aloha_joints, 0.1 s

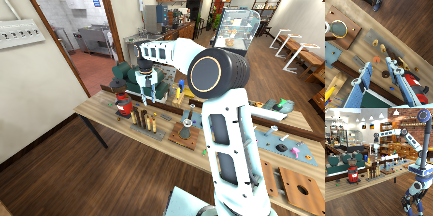R joints -35 39 27 65 -17 79 7, 414 454 304, 0 0 -100, -79 61 0, 40. Torso joints 384. Base. Head 25 44. Camera -6 169 724, 65 30 -69, 42 -91 0
[-0.605, 0.688, 0.475, 1.138, -0.300, 1.378, 0.130, 0.29, 0.384, 0.000, 0.000, 0.000, 0.437, 0.768]

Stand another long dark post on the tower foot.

[-0.677, 0.757, 0.480, 1.079, -0.329, 1.371, 0.116, 0.29, 0.384, 0.000, 0.000, 0.000, 0.437, 0.768]
